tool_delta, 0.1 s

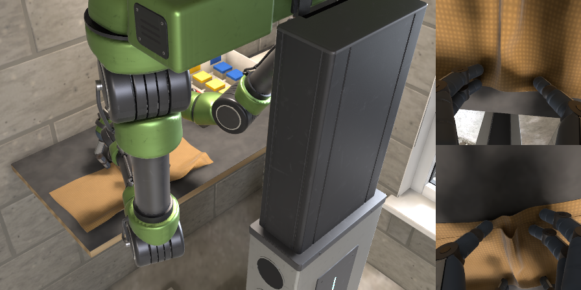R -284 1007 1174, 3 100 -5, 81 0 59, 55, tips 0 -30 147, 12 49 146, -12 35 147. L -175 1007 1060, -1 100 0, 72 1 69, 69, tips 0 43 145, 12 -41 146, -12 -44 146. Base. Camera 1025, 1 63 78, 100 -1 0

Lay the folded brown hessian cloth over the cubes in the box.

R500503505499500500461t500524490i500477498m500477495 L499500504500500500483t500496500i500504500m500504500 B500500500
